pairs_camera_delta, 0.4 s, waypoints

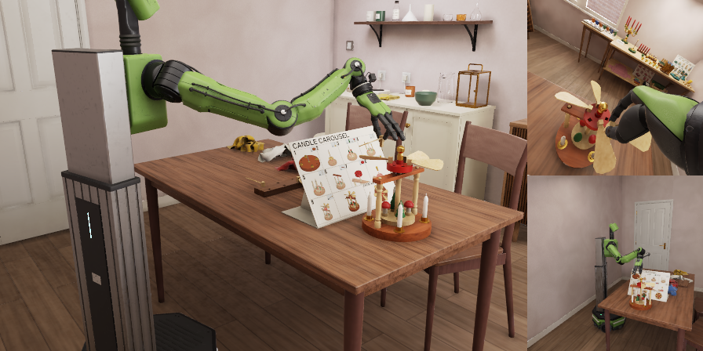R 368 -127 1610, 9 92 39, 53 28 -80, 53, tips 20 39 124, 22 61 125, 4 153 102, -18 144 98. Base. Camera 672, -2 -95 -30

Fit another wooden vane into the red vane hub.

position x=+27 y=+42 z=-37 rotation rx=-0.1 ry=+4.3 rz=+1.3 grip=-14 thumb thumb_x=+1 thumb_y=+13 thumb_z=-5 index index_x=-1 index_y=-11 index_z=-4 middle middle_x=+0 middle_y=+0 middle_z=+0 ring ring_x=+0 ring_y=+0 ring_z=+0 | base forward=+0 left=+0 turn_left=+0.0
